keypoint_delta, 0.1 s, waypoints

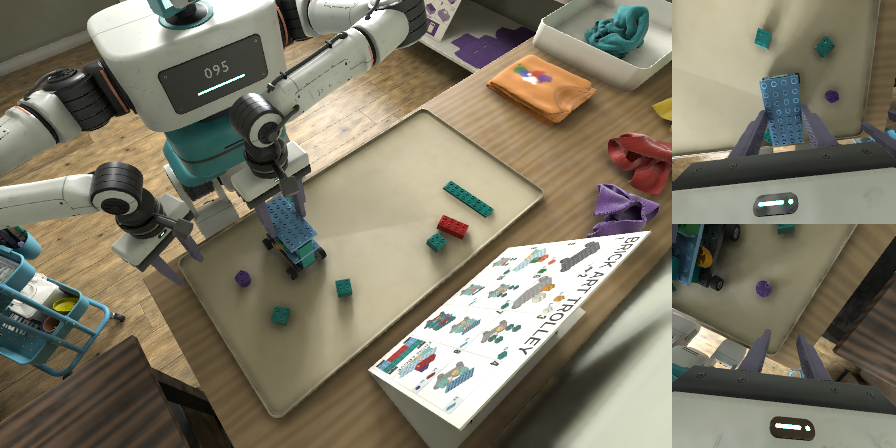R -333 668 335, 0 100 0, -51 0 -86, 48. L -131 625 416, 0 100 -1, -78 0 -63, 63. Base. Camera 761, -4 84 54, 100 5 0

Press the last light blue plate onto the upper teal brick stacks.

R501499500499501500498500500 L500502500486499491514499511 B500500500
